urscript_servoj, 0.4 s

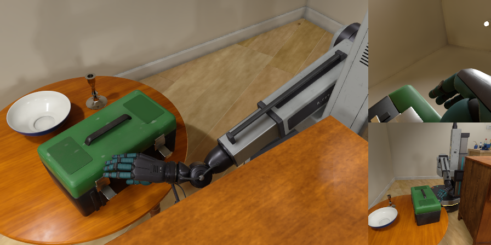R joints -87 68 135 -132 -41 117, 202 764 145, 63 62 -47, 5 57 82, 85, tips 15 -3 122, 21 97 121, 4 98 123, -12 99 119, -28 97 101. Torso joints 316. Camera -362 917 937, 58 -39 -71, -55 -84 1
servoj([-1.5156, 1.1817, 0.135, -2.3032, -0.7221, 2.0447])
rq_move(22)
set_thumb([0.015, -0.003, 0.122])
set_index([0.021, 0.097, 0.121])
set_middle([0.004, 0.098, 0.123])
set_ring([-0.012, 0.099, 0.119])
set_little([-0.028, 0.097, 0.101])
set_torso([0.316])

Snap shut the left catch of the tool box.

servoj([-1.5408, 1.1382, 0.180, -2.3625, -0.7917, 1.9010])
set_thumb([0.015, -0.002, 0.122])
set_ring([-0.012, 0.098, 0.119])
